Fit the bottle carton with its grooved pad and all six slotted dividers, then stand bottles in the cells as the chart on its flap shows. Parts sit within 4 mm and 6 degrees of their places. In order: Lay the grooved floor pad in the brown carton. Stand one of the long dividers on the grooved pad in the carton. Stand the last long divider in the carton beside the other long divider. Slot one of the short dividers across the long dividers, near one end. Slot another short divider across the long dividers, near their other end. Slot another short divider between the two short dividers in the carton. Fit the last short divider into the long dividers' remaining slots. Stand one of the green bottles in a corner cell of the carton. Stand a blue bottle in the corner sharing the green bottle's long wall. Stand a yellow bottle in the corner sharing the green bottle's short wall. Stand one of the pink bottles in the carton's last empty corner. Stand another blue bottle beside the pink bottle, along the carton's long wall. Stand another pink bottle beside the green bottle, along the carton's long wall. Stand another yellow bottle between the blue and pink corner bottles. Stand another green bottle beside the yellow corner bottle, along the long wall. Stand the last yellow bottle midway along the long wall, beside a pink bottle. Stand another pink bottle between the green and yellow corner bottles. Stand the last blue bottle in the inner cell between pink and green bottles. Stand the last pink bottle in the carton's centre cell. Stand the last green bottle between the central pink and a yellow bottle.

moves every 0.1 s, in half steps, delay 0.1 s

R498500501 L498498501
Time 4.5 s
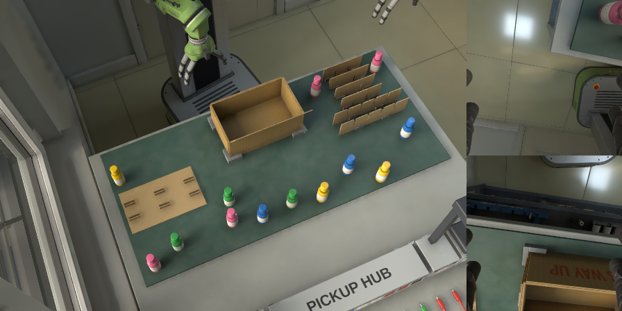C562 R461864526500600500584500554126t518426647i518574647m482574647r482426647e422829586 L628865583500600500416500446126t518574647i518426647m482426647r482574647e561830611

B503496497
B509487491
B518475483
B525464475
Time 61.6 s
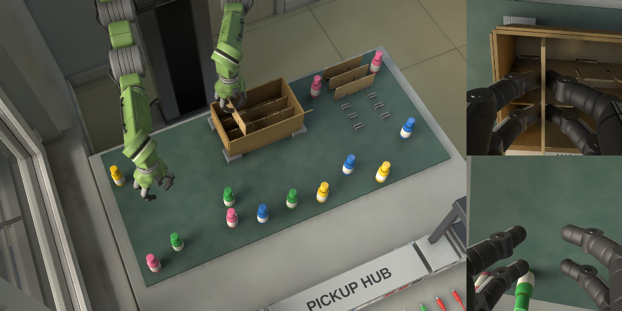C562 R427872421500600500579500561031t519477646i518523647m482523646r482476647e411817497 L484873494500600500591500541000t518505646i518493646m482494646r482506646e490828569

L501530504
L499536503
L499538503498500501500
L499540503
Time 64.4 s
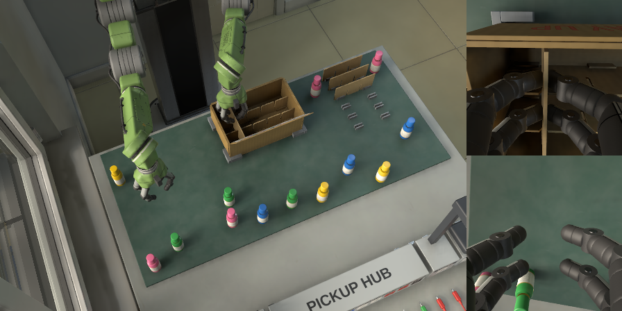C562 R427872421500600500579500561031t519477646i518523647m482523646r482476647e411817497 L484886492498600497593503537000t519506646i518494644m482494645r482507646e490833570

hold
L501500502
L501502502
L500502504497500499500
L500502504
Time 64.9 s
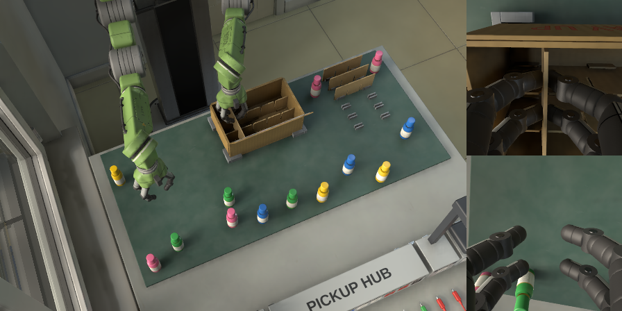C562 R427872421500600500579500561031t519477646i518523647m482523646r482476647e411817497 L484886492498600497593503537000t519506646i518494644m482494645r482507646e491833571

L500504504497500499500
L498506505497500499500
L498506505497500499500
L500506504497500499500
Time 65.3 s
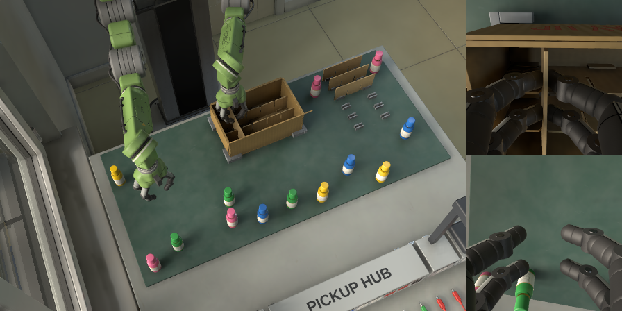C562 R427872422500600500579500561031t519477646i518523647m482523646r482476647e411817497 L484887493500600495593502537000t519506646i518494644m482494645r482507646e490834573

L500508504
L500510504
L500510504
L501510504
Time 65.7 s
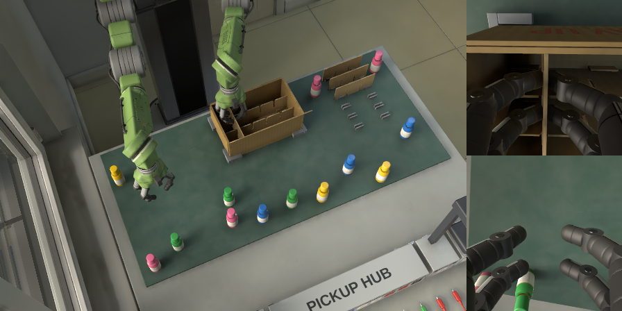C562 R427872421500600500579500561031t519477646i518523647m482523646r482476647e411817497 L484889493500600494593502537000t519506646i518494644m482494645r482507646e490835574

L501510502
L501512502
L501512502
L499510503
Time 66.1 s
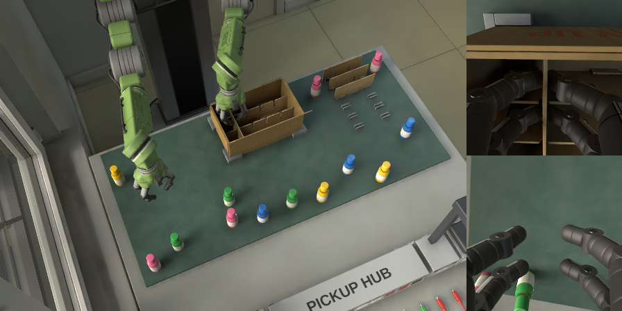C562 R427872421500600500579500561031t519477646i518523647m482523646r482476647e411817497 L484891493500600494593502537000t519506646i518494644m482494645r482507646e490836574

L501508502
L501508502498498501500
L501506502
Lt500477486i500530482m500532478r500467478
